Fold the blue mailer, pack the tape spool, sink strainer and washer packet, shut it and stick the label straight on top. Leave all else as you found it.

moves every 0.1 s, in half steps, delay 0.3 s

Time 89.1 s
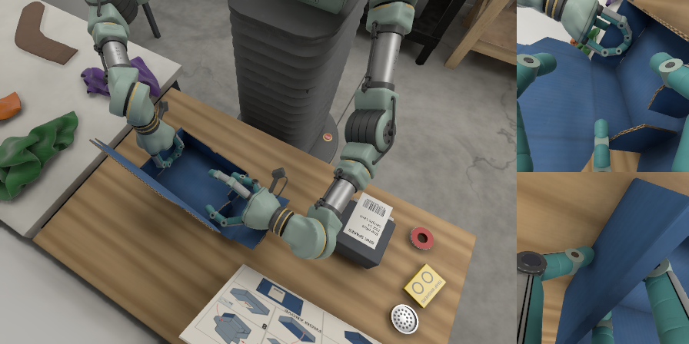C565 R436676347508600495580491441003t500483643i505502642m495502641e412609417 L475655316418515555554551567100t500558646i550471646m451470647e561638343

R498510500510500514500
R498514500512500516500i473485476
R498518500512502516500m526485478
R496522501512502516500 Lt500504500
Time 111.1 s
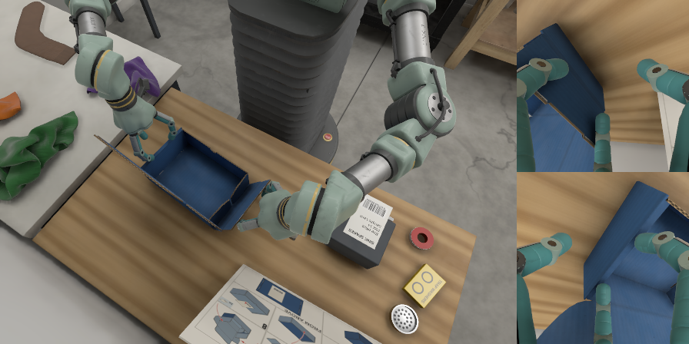C565 R430660350511599492580486442070t500457647i537522646m463522646e405600422 L497654301466591525573542446076t500546647i540477647m460477647e569609330

L453494534499500496500
Rm484504502 L456500531494500491500e462506505
Ri498504503 L458510531491500488500e460504506
L460520530488500484500e459506508
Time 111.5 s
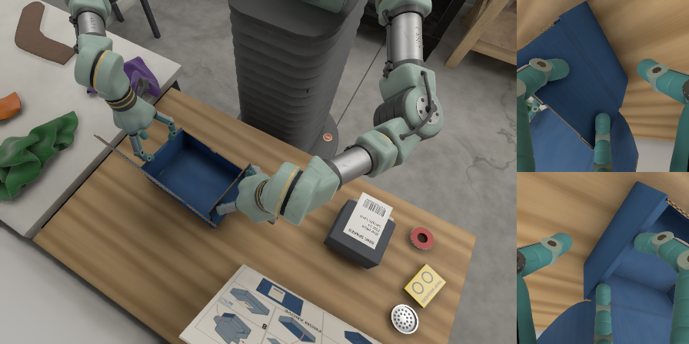C565 R430660350511599492580486442070t500457647i537522646m463522646e405600422 L487652309463589527571546447076t500546647i540477647m460477646e564610331

L465528525491500488500
L474536519497500495500
Ri498504502 L482540511503500505500
L491542504509500512500i501498501
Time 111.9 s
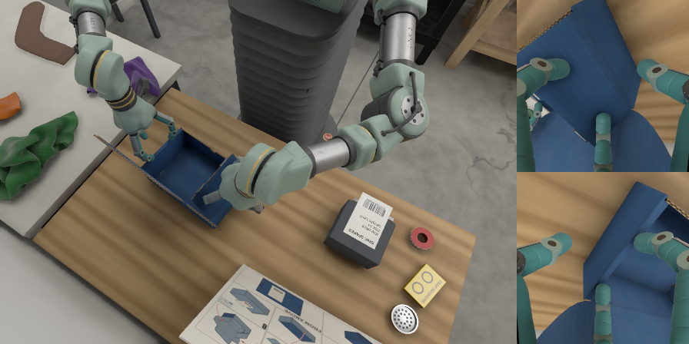C565 R430660350511599492580486442070t500457647i537522647m463522646e405600422 L480653313470593522574538445075t500546647i539478646m460478646e558611332

L494536501511500512500
Ri499504502 L498524500508500508500
Rm484505502 L498512499
Li501499500
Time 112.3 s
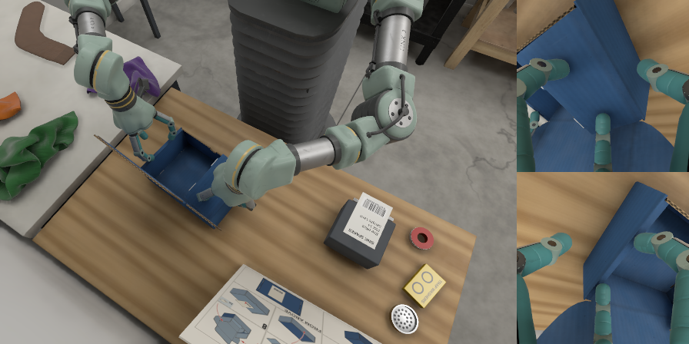C565 R430660350511599492580486442070t500457647i537522647m463522646e405600422 L477659316467591524573541445076t500546647i540477646m460477646e557616333

hold
hold
Rm483504502 L493514504500500502500t500491500i493505500m507504500
L487524507500500500500t500488500i490506500m510506500
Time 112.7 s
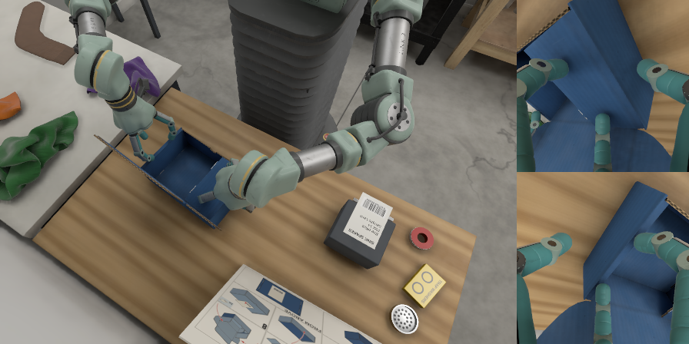C565 R430660350511599492580486442070t500457647i537522646m463522646e405600422 L477661316465590527572544446076t500546647i540476647m460477646e558617334

L486534510493500489500t500488500i490506500m510506500
L489538505482500476500t500487500i489506500m510506500
Ri500503503 L493540504475500467500t500500499i489507500m510506500
L495544503473500463500i489507500m510507500
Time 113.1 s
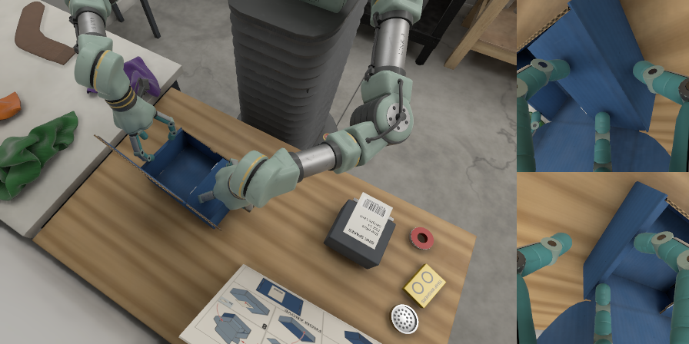C565 R430660350511599492580486442070t500457647i537522646m463522646e405600422 L476663317464590527572544446062t500537647i535479647m466480647e556619334

Rm483505502 L495550503472500461500i489508500m510507500
L500546498470500462500i489508499m510507500
L501538496474500467500i489508499m511507499
Ri500503502 L504526493480500476500t500494499i492506496m507505497
